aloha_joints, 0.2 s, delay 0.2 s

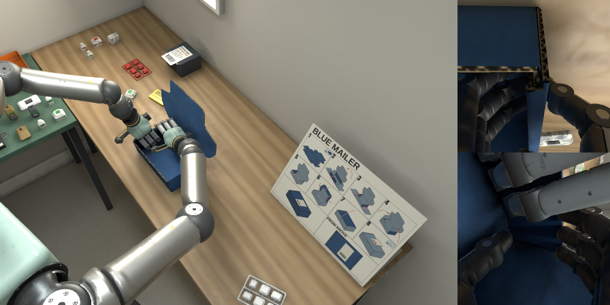R joints 76 9 -101 58 -14 16 75, 703 170 58, 28 82 -51, 17 48 86, 42, tips 0 -30 145, 23 30 146, 0 30 147, -23 28 147. L joints 97 35 -116 86 -54 -3 35, 659 212 30, 29 -8 -95, 28 96 1, 5, tips 0 12 144, 23 -13 145, 0 -11 146, -23 -10 146. Torso joints 689. Base. Camera 113 -603 1200, 47 37 -80, 63 -78 0
[1.696, 0.613, -2.031, 1.500, -0.941, -0.059, 0.609, 0.04, 0.000, 0.012, 0.144, 0.023, -0.013, 0.145, 0.000, -0.011, 0.146, -0.023, -0.010, 0.146, 1.324, 0.156, -1.771, 1.011, -0.253, 0.276, 1.303, 0.34, 0.000, -0.030, 0.145, 0.023, 0.030, 0.146, 0.000, 0.030, 0.147, -0.023, 0.028, 0.147, 0.689, 0.000, 0.000, 0.000]

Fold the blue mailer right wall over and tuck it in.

[1.696, 0.612, -2.031, 1.498, -0.942, -0.056, 0.609, 0.07, 0.000, 0.014, 0.144, 0.023, -0.015, 0.145, 0.000, -0.013, 0.146, -0.023, -0.012, 0.146, 1.321, 0.143, -1.785, 0.995, -0.273, 0.264, 1.305, 0.15, 0.000, -0.013, 0.141, 0.023, 0.021, 0.145, 0.000, 0.021, 0.145, -0.023, 0.020, 0.144, 0.688, 0.000, 0.000, 0.000]
